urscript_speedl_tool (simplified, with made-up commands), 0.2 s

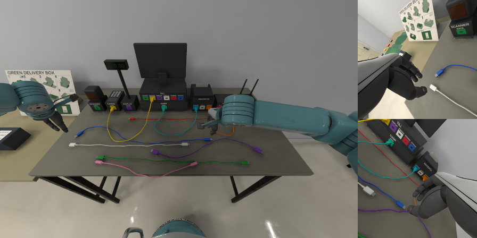R 138 391 322, 4 100 0, 2 0 100, 24, tips 16 28 124, 21 67 125, 4 67 125. L -496 390 325, -1 100 -3, 91 0 -42, 24, tips 15 -28 124, 21 -66 125, 4 -66 126. Base. Head 0 46. Camera 518, 0 72 70, 100 0 0

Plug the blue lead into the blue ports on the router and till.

right: speedl(in_tool([0.000, 0.000, 0.000, 0.00, 0.00, 0.00]), a=5)
right: rq_move(191)
right: set_thumb([0.000, 0.000, 0.000])
right: set_index([0.000, 0.000, 0.000])
right: set_middle([0.000, 0.000, 0.000])
left: speedl(in_tool([0.000, 0.000, 0.000, 0.00, 0.00, 0.00]), a=5)
left: rq_move(191)
left: set_thumb([0.000, 0.000, 0.000])
left: set_index([0.000, 0.000, 0.000])
left: set_middle([0.000, 0.000, 0.000])
set_base([0.000, 0.000, 0.00])
set_head([0.00, 0.00])
